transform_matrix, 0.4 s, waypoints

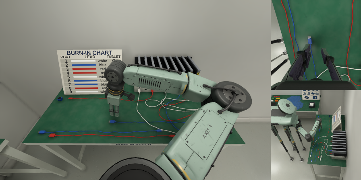R 575 104 887, 2 14 -99, 99 -15 0, 33. Base. Head 0 43. Camera 238 0 1352, 73 0 -69, 0 -100 0
matrix: 0.152 0.988 0.021 0.575 0.979 -0.153 0.136 0.104 0.138 0.000 -0.990 0.887; gripper: 0.033
base: 0.000 0.000 0.000
head: 0.002 0.759

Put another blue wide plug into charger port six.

matrix: 0.032 0.999 0.002 0.559 0.991 -0.032 0.132 0.116 0.132 -0.002 -0.991 0.852
